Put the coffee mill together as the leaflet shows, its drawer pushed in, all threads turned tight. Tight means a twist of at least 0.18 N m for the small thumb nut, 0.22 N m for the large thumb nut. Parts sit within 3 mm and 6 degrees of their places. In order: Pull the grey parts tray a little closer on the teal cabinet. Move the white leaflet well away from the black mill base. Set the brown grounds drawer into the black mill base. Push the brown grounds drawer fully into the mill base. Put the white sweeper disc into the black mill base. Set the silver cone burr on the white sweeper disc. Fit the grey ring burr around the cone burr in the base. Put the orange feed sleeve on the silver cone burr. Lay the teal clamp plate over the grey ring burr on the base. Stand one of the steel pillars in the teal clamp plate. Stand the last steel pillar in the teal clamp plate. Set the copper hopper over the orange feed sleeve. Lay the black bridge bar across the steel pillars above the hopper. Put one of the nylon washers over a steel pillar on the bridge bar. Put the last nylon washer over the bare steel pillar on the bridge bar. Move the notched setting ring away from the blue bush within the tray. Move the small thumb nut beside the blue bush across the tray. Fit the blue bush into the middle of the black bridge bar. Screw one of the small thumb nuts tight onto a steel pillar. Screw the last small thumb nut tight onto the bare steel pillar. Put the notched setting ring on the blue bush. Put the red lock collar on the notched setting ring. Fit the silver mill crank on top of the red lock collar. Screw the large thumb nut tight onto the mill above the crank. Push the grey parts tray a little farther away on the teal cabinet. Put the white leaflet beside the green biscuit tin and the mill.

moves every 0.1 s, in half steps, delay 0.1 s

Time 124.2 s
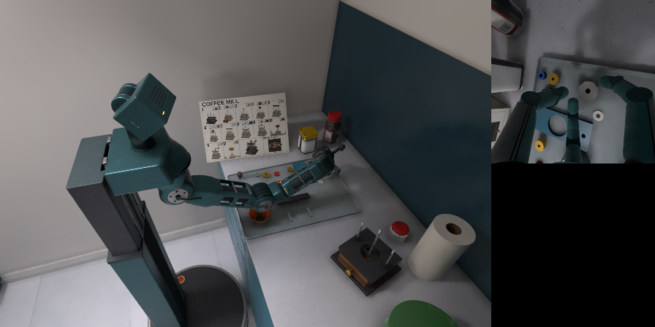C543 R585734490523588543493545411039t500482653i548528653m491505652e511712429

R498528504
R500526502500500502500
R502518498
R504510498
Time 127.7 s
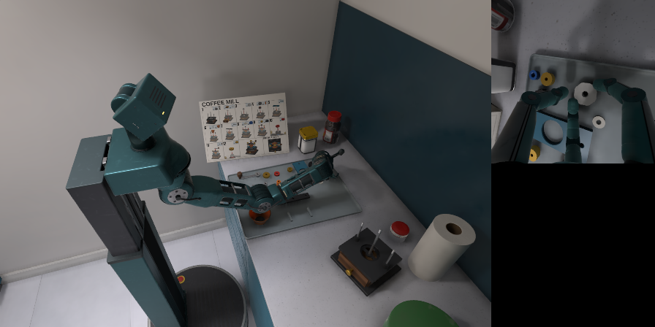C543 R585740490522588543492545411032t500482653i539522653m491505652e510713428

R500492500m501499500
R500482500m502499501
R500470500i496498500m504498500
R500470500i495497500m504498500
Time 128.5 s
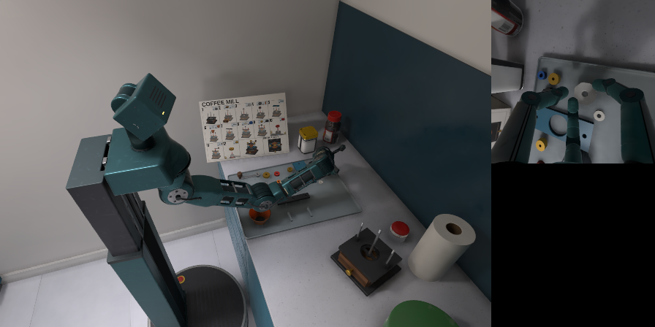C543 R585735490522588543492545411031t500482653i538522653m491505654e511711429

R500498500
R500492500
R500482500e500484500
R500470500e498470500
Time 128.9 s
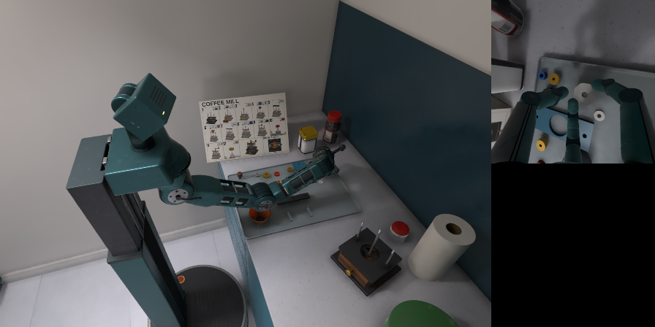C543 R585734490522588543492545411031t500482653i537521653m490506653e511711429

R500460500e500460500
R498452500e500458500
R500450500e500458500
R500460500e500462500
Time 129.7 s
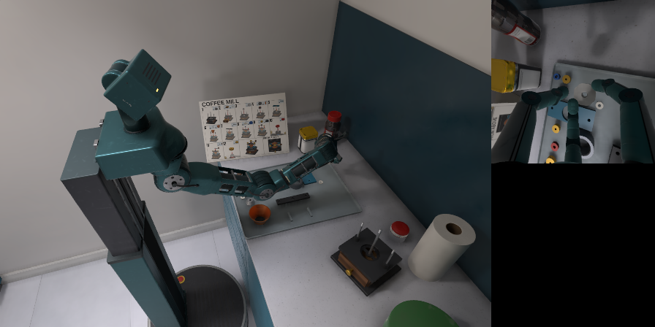C543 R585716490522588543492545411032t500482653i537521653m489506653e512695429

R498464500e498462500
R500458500e500458500
R500456500e500458500
R500460500e500460500
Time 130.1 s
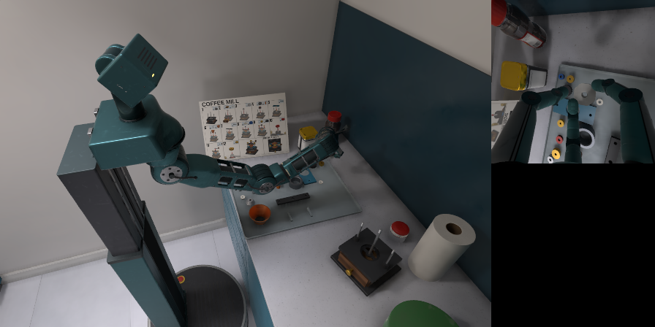C543 R585708490522588543492545411032t500482653i537521653m489506653e512686429

R500462500e500462500
R500464500e500462500
R500460500e500462500
R500462500e500464500
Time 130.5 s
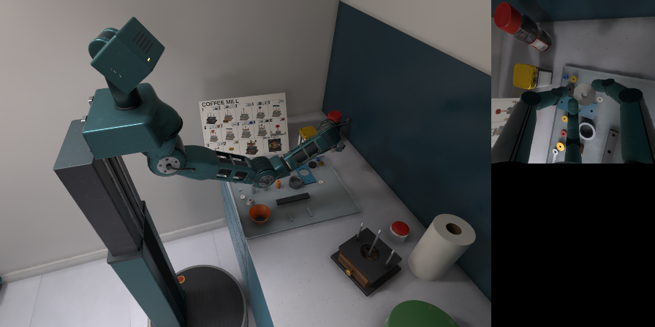C543 R585699490522588543492545411032t500482653i537521653m489506653e512678429

R500472500e498468498
R500486500e496476498
hold
hold
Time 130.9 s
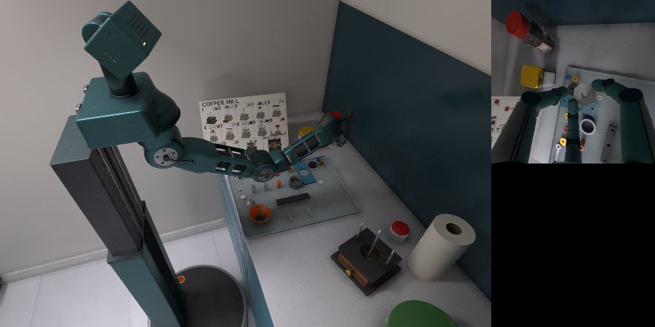C543 R585694490522588543492545411032t500482653i537521653m489506653e511671429

hold
hold
hold
R503492466500506500500
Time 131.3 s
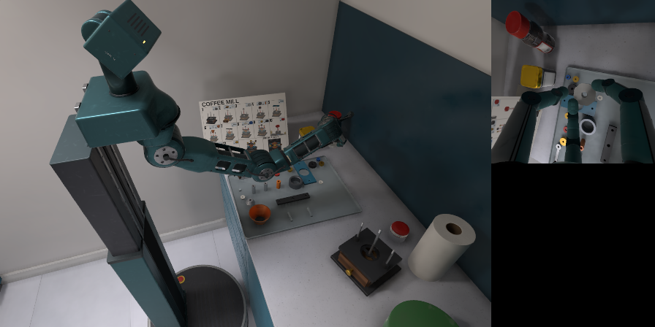C543 R585694490522588543492545411032t500482653i537521653m489506653e511671429

R509488432500510500500
R512488410500514500500
R514486400500516500500
R514484394500516500500
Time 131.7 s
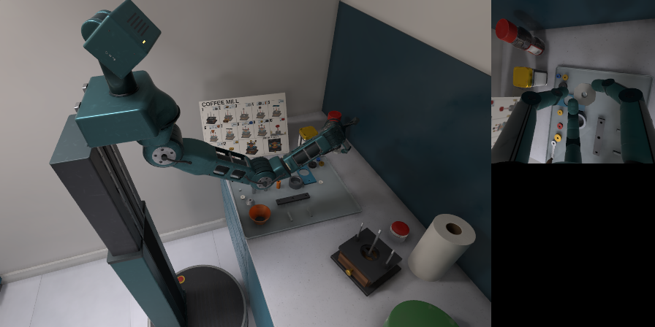C543 R587691475526588541484546412032t500482653i537521653m489506653e511674423

R514486396498516500500
R514486398498516500500
R514486396500518500500
R514484394500518500500
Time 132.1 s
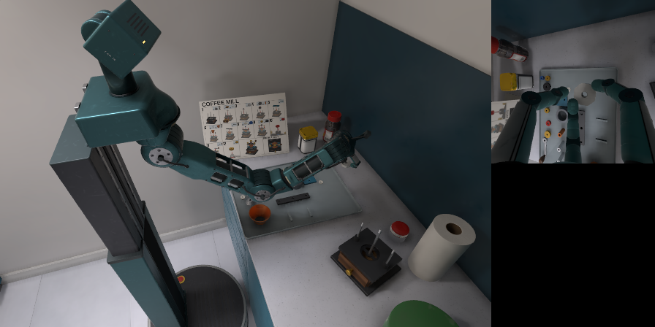C543 R590688452531588537474545415032t500482653i537521653m489506653e510677412

R514484396498516500500
R514484396498516500500
R514486396500516500500
R514486396500518500500
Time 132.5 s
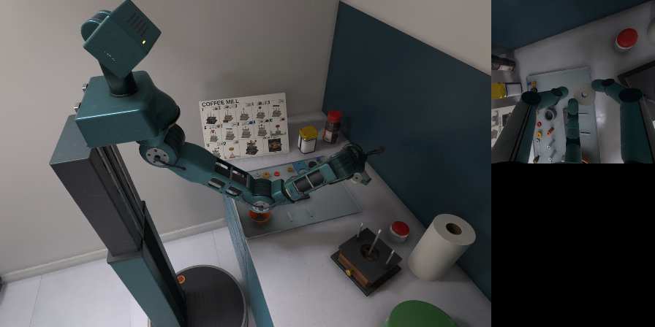C543 R593685429535588533463545419032t500482653i537521653m489506653e511677401

R514486396498518500500
R514486396498518500500
R514486396498518500500
R512486398498518498500
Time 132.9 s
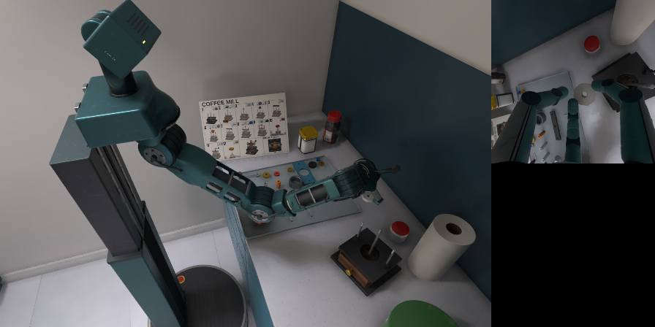C543 R597682405539588528452545424032t500482653i537521653m489506653e511675390

R512488400498516498500
R510494416500514500500
R507500440500512500500
R505502468
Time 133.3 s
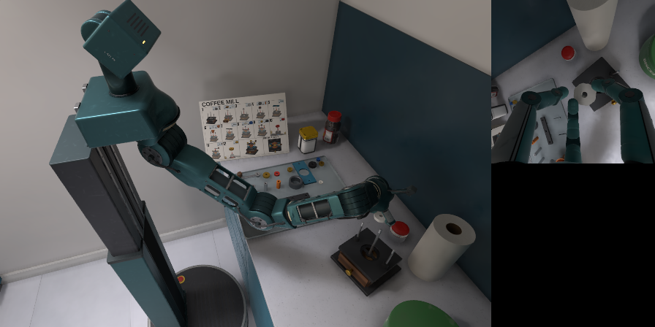C543 R599680385543588523444545430032t500482653i537521653m489506653e511671381

R502500490
R500500500498502500500
hold
R500500500
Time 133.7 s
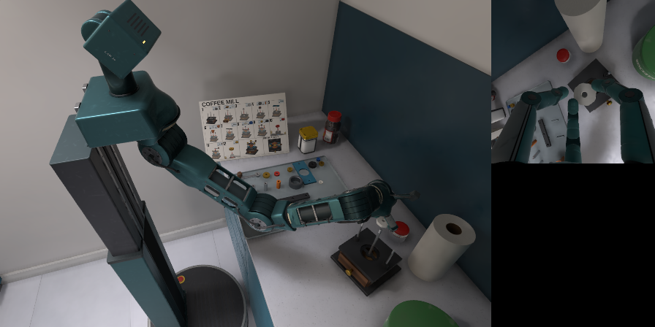C543 R600680383543588521443545431032t500482653i537521653m489506653e511670379

hold
hold
hold
R502514498504500498500
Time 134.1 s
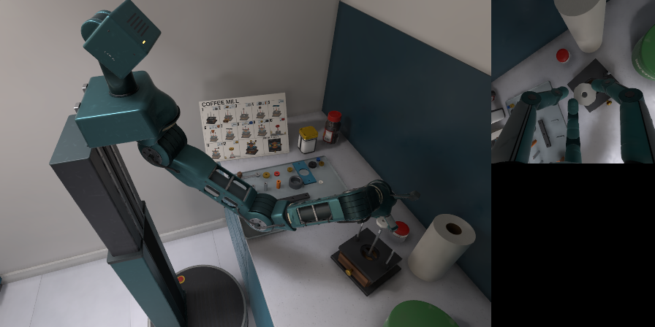C543 R600680382543588521443545431032t500482653i537521653m489506653e511670379

R502530496506500498500
R502532496
R502526498
R500524500
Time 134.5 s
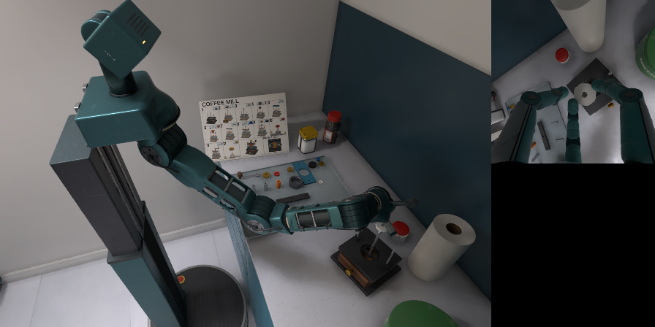C543 R600686382544587523443547432032t500482653i537521653m489506653e509672379

R498520500
R500520500
R500526500
R500542500
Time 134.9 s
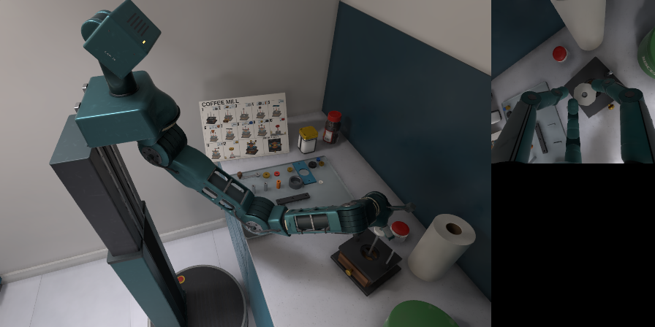C543 R600691382544587523443547432032t500482653i537521653m489506653e508674379

R500556500
R500564500
R500566500
R500568500
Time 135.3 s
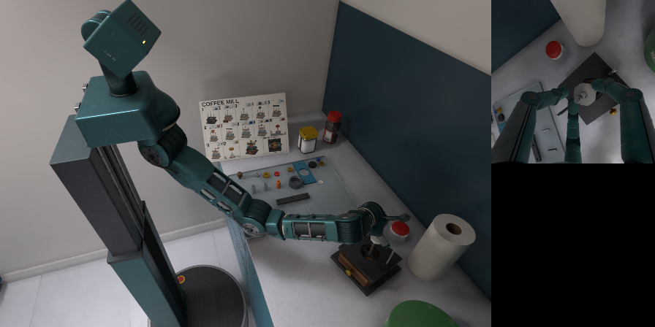C543 R600703382544587523443547432032t500482653i537521653m489506653e506677380

R500566500
R498564500
R500558500
R500544500
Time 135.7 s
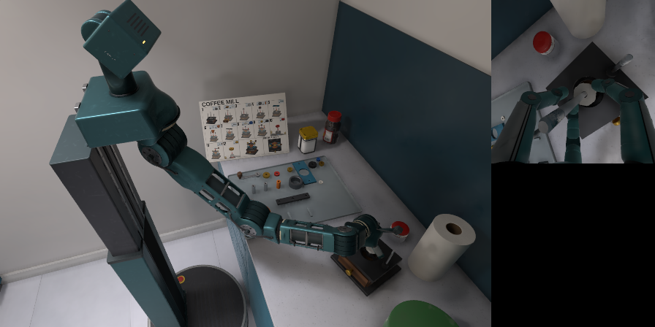C543 R600717382544587523443547432032t500482653i537521653m489506653e504680381

R500528500
hold
R498502500
hold
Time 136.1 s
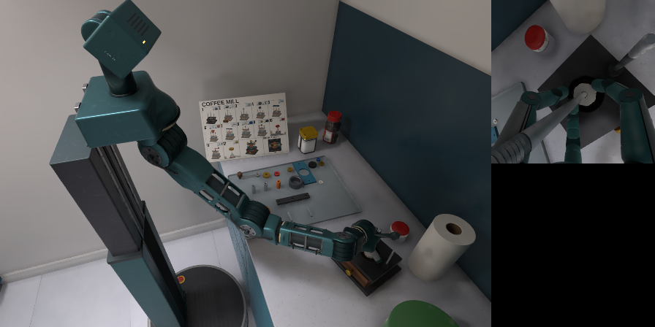C543 R600723382544587523443547432032t500482653i537521653m489506653e503681381

hold
Rt500496500i507504500m498501500
Ri508505501m496502500
R500500500i509505501
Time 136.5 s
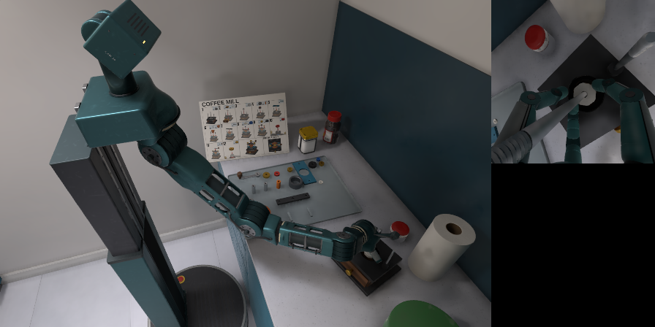C543 R600723382544587523443547432035t500480653i539522653m489507653e503681381

Ri509505500
Rm500500501
Rm501499501
Ri508505500m503498501
Ri509505500
